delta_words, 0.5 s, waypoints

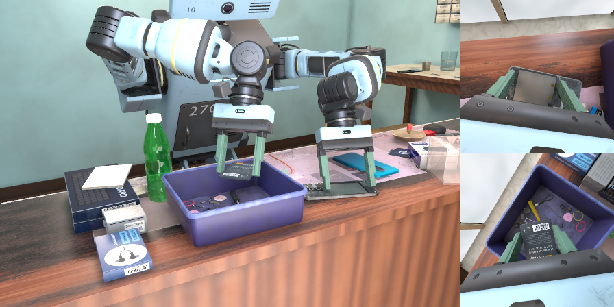R 5 268 715, -14 91 -40, -94 0 34, 61. L 242 340 794, 4 89 -46, -100 1 -8, 87. Camera 366, -1 31 95, 100 4 0

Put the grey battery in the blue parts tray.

R right 3 down 49 away 5 tipaway 0 close 6 L right 0 close 1
